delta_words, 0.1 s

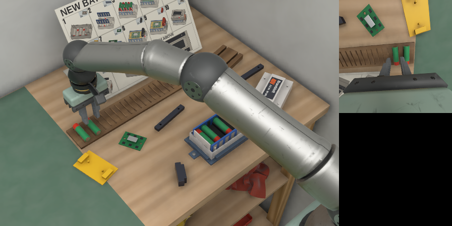R -219 1006 869, 0 100 0, -77 0 -64, 26. Base. Camera 1065, 0 75 66, 100 0 0

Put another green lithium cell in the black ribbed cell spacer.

R left 1 down 12
